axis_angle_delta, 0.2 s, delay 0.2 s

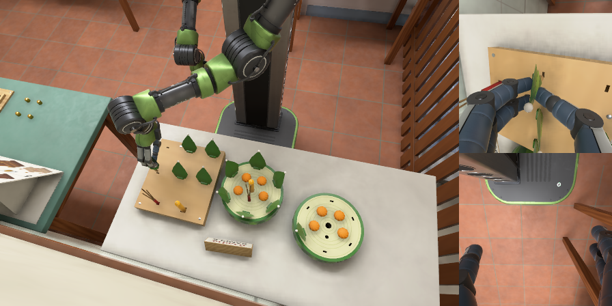R 33 -226 742, -1 0 -100, 100 10 -1, 126, tips 0 -75 146, 12 74 147, -12 74 147. L 501 -217 905, 40 -2 -92, -92 2 -40, 0, tips 0 6 144, 12 -11 147, -12 -9 146. Base. Camera 774 187 1713, -39 -19 -90, -25 96 -9

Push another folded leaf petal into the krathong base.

right position: 0.0 0.0 0.0; index: 0.0 0.0 0.0; middle: 0.0 0.0 0.0
left position: 1.6 -0.4 3.1; rotation: -0.17 -0.28 -0.95 4.2; thumb: 0.0 -2.4 -1.4; index: 0.0 2.4 -1.2; middle: 0.0 2.0 -1.0
base: 0.0 0.0 0.0
